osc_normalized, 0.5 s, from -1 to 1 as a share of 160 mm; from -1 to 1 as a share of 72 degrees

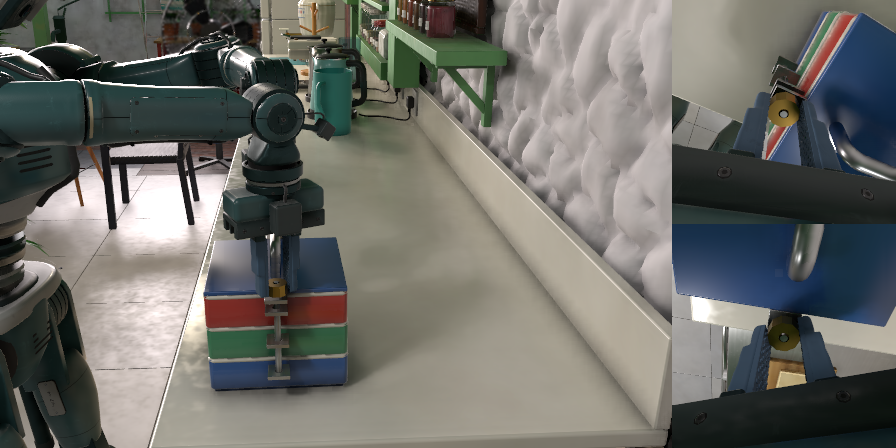R 538 -271 164, 0 0 -100, 83 56 0, 26. L 498 -62 165, 0 1 -100, 41 -91 0, 26. Base. Camera 706 -1072 534, -11 93 -34, 99 12 0

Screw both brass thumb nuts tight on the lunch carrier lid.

[0.000, 0.000, 0.000, 0.001, 0.000, -0.662, 0.99, 0.000, 0.002, 0.005, -0.004, -0.002, -0.660, 1.00, 0.000, 0.000, 0.000]
